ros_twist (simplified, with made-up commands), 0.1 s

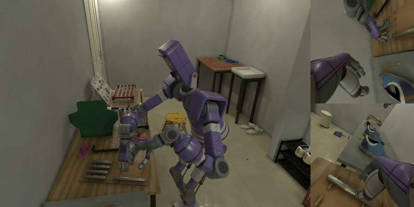R 522 99 110, -2 0 -100, 44 90 -1, 29, tips 15 25 124, 21 68 125, 4 69 125, -12 70 122. L 517 298 301, 65 44 -62, -57 82 0, 30, tips 15 -24 124, 21 -69 125, 4 -70 125, -13 -70 122. Base. Camera 687 988 955, -33 -84 -43, -93 37 -1

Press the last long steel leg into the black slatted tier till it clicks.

right_twist: {linear: {x: 0.021, y: 0.004, z: -0.129}, angular: {x: 0.00, y: 0.00, z: 0.00}}
right_gripper: {position: 0.030}
right_thumb: {thumb_x: 0.000, thumb_y: 0.000, thumb_z: 0.000}
right_index: {index_x: 0.000, index_y: 0.000, index_z: 0.000}
right_middle: {middle_x: 0.000, middle_y: 0.000, middle_z: 0.000}
right_ring: {ring_x: 0.000, ring_y: 0.000, ring_z: 0.000}
left_twist: {linear: {x: 0.000, y: 0.000, z: 0.000}, angular: {x: 0.00, y: 0.00, z: 0.00}}
left_gripper: {position: 0.031}
left_thumb: {thumb_x: 0.000, thumb_y: 0.000, thumb_z: 0.000}
left_index: {index_x: 0.000, index_y: 0.000, index_z: 0.000}
left_middle: {middle_x: 0.000, middle_y: 0.000, middle_z: 0.000}
left_ring: {ring_x: 0.000, ring_y: 0.000, ring_z: 0.000}
cmd_vel: {linear: {x: 0.000, y: 0.000}, angular: {z: 0.00}}
